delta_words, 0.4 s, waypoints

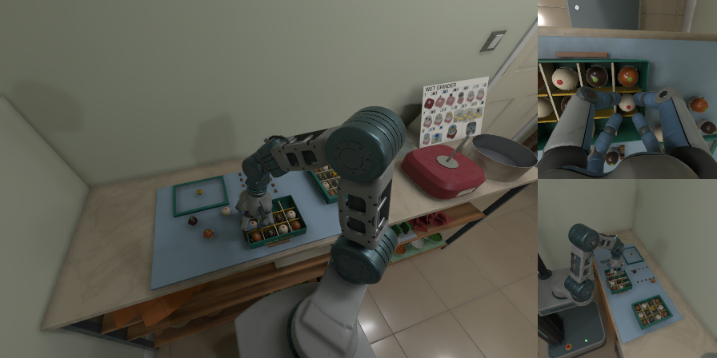R -54 646 406, -11 99 -4, -88 -8 46, 34, tips 0 -27 157, 26 0 158, 0 26 158, -26 0 157. Base. Camera 705, 0 73 69, 100 0 0

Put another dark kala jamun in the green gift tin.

R left 53 up 23 away 4 tipaway 1 tipright 1 open 2t500500500i501500500m500501500r498500501 B500500500
